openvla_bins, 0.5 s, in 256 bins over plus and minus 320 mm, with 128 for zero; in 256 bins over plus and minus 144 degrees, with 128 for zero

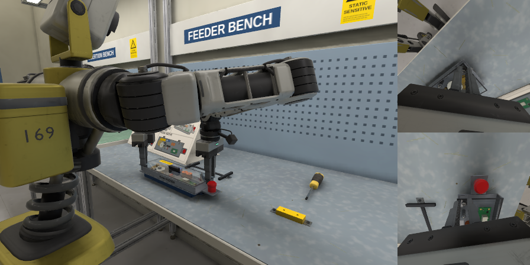R 38 139 740, 0 98 20, -50 18 -85, 18. L -216 113 869, 0 98 20, 7 -20 98, 10. Base. Camera 343, 0 -98 -20

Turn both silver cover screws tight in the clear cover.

128 128 128 128 76 117 39 128 128 128 128 74 117 39 128 128 128
